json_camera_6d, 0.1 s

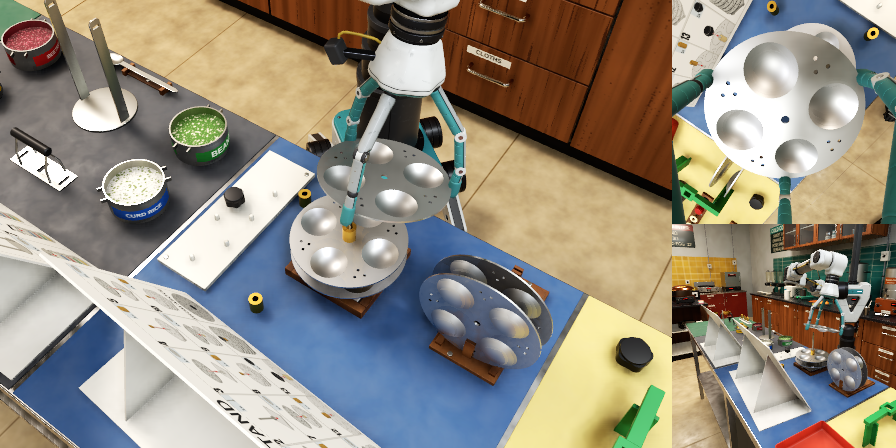R 59 -53 888, -12 74 66, 53 -51 68, 161, tips 0 -87 200, 76 44 199, -75 45 199. Base. Camera 879, 0 -62 -79
{"arm": {"position": [0.059, -0.053, 0.888], "rotation": [-0.839, -0.432, 0.331, 0.530, -0.509, 0.678], "gripper": 0.161, "thumb": [0.000, -0.087, 0.200], "index": [0.076, 0.044, 0.199], "middle": [-0.075, 0.045, 0.199]}, "base": [0.000, 0.000, 0.000]}

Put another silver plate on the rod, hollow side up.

{"arm": {"position": [0.026, -0.062, 0.902], "rotation": [-0.839, -0.428, 0.336, 0.544, -0.635, 0.549], "gripper": 0.147, "thumb": [0.000, -0.049, 0.205], "index": [0.025, 0.013, 0.203], "middle": [-0.024, 0.014, 0.202]}, "base": [0.000, 0.000, 0.000]}
